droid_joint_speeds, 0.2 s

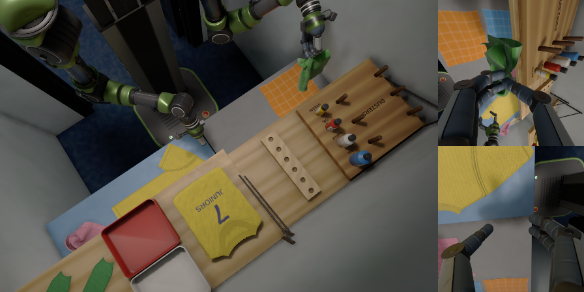R joints -42 -14 112 152 68 47, 366 -27 112, 0 0 -100, -100 1 0, 60, tips 0 -39 145, 12 38 147, -12 38 147. L joints 58 3 134 69 -88 139, 436 445 421, 59 -15 -80, 77 -21 61, 0, tips 0 -6 140, 12 -18 145, -12 -17 146. Torso joints 679. Base. Camera 664 -109 1376, -16 10 -98, 57 82 0

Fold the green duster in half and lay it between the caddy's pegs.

[0.00, 0.00, 0.00, 0.00, 0.00, 0.00, 0.52, 0.000, 0.000, 0.000, 0.000, 0.000, 0.000, 0.000, 0.000, 0.000, 0.19, 0.29, -0.06, 0.16, 0.23, 0.19, 1.00, 0.000, 0.000, 0.000, 0.000, 0.000, 0.000, 0.000, 0.000, 0.000, 0.000, 0.000, 0.000, 0.00]
